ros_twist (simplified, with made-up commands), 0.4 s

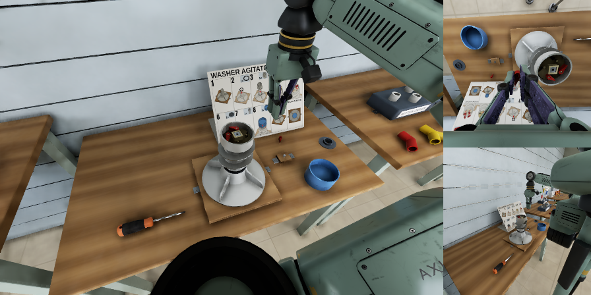R 626 -127 317, 0 -1 -100, -30 95 -1, 10. Base. Head 2 49. Camera 234 2 608, 66 2 -75, 3 -100 0

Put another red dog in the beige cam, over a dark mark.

twist: {linear: {x: -0.038, y: 0.149, z: -0.083}, angular: {x: 0.02, y: 0.00, z: -0.70}}
gripper: {position: 0.007}
cmd_vel: {linear: {x: 0.000, y: 0.000}, angular: {z: 0.000}}
head: {pan: 0.00, tilt: 0.00}
